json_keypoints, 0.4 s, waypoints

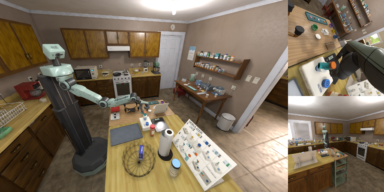R 845 250 1105, 26 -12 -96, 45 89 1, 26, tips 19 25 149, 20 87 150, 8 53 88, -13 49 79. Base. Camera 1127 -620 1822, -28 83 -49, 94 33 1
{"arm": {"points": [813.7, 264.7, 1219.8, 834.9, 229.7, 1104.6, 855.7, 270.5, 1105.2], "thumb": [19.0, 24.9, 148.7], "index": [19.7, 87.0, 150.3], "middle": [8.3, 52.7, 88.1], "ring": [-13.4, 48.7, 79.0]}, "base": [0.0, 0.0, 0.000]}

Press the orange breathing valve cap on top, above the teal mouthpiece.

{"arm": {"points": [784.7, 256.2, 1259.4, 805.2, 216.9, 1144.9, 828.7, 263.6, 1145.0], "thumb": [19.7, 18.8, 148.7], "index": [19.9, 93.4, 150.3], "middle": [8.3, 52.6, 89.7], "ring": [-13.4, 48.8, 79.3]}, "base": [0.0, 0.0, -0.001]}
